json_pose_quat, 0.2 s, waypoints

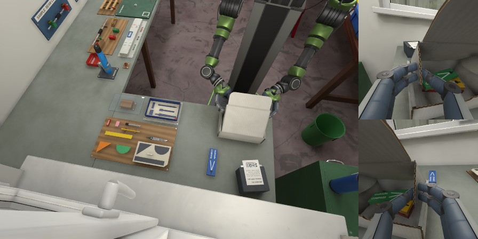R 482 -75 115, 88 41 -22, 42 -91 0, 0, tips 0 -10 144, 12 6 144, -12 5 146. L 438 127 116, 98 0 -22, 0 -100 0, 0, tips 0 8 144, 12 -8 145, -12 -7 145. Base. Camera 1027 -81 974, -42 -20 -89, -39 92 -3
{"right": {"position": [0.482, -0.075, 0.115], "rotation": [0.136, -0.762, -0.169, -0.611], "gripper": 0.000, "thumb": [0.000, -0.010, 0.144], "index": [0.012, 0.006, 0.144], "middle": [-0.012, 0.005, 0.146]}, "left": {"position": [0.438, 0.127, 0.116], "rotation": [0.001, 0.780, -0.002, 0.626], "gripper": 0.000, "thumb": [0.000, 0.008, 0.144], "index": [0.012, -0.008, 0.145], "middle": [-0.012, -0.007, 0.145]}, "base": [0.000, 0.000, 0.000]}

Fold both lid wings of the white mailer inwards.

{"right": {"position": [0.480, -0.076, 0.108], "rotation": [0.147, -0.755, -0.181, -0.613], "thumb": [0.000, 0.004, 0.138], "index": [0.012, -0.011, 0.135], "middle": [-0.012, -0.002, 0.142]}, "left": {"position": [0.436, 0.126, 0.111], "rotation": [0.009, 0.777, -0.014, 0.630], "thumb": [0.000, -0.006, 0.136], "index": [0.012, 0.011, 0.137], "middle": [-0.012, -0.001, 0.143]}}
